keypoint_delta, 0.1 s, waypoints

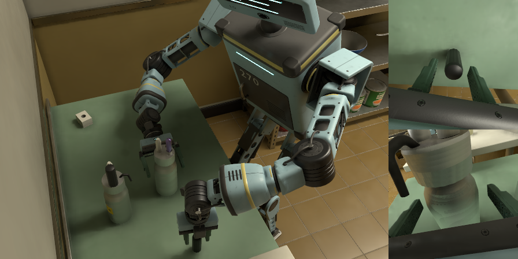R -92 991 824, 34 23 -91, -94 -1 -35, 110. L 13 1031 588, 0 100 1, 98 0 18, 51. Base. Camera 1096, 0 70 72, 100 0 0

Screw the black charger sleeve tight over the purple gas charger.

R500500500462500486537500515 L501499500465500494532500506 B500500500
